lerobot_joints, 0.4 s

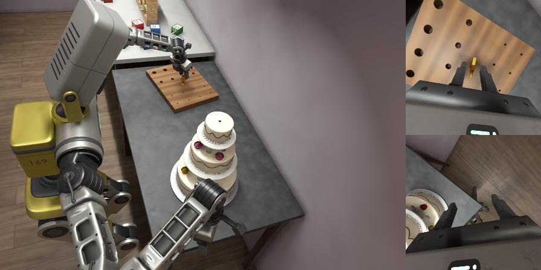R joints 117 84 -95 114 -85 106 -115, 358 -405 269, 11 -8 -99, -58 -82 0, 80. L joints 96 61 -114 66 -92 58 -142, 549 515 96, 30 17 -94, 50 -87 0, 32. Torso joints 342. Base. Camera 139 -684 1062, 30 60 -74, 95 -29 14
{"right_j1.pos": 117.5, "right_j2.pos": 84.3, "right_j3.pos": -94.9, "right_j4.pos": 114.4, "right_j5.pos": -85.3, "right_j6.pos": 105.8, "right_j7.pos": -114.8, "right_grip.pos": 73, "left_j1.pos": 96.5, "left_j2.pos": 61.5, "left_j3.pos": -114.1, "left_j4.pos": 66.4, "left_j5.pos": -91.8, "left_j6.pos": 58.1, "left_j7.pos": -142.2, "left_grip.pos": 29, "t1.pos": 342.0, "forward.pos": 0.0, "left.pos": 0.0, "turn_left.pos": 0.0}

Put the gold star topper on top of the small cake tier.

{"right_j1.pos": 117.5, "right_j2.pos": 84.4, "right_j3.pos": -94.9, "right_j4.pos": 114.4, "right_j5.pos": -85.3, "right_j6.pos": 105.8, "right_j7.pos": -114.8, "right_grip.pos": 73, "left_j1.pos": 93.6, "left_j2.pos": 60.8, "left_j3.pos": -114.2, "left_j4.pos": 65.4, "left_j5.pos": -91.8, "left_j6.pos": 55.3, "left_j7.pos": -141.9, "left_grip.pos": 29, "t1.pos": 342.1, "forward.pos": 0.2, "left.pos": 0.0, "turn_left.pos": 0.0}
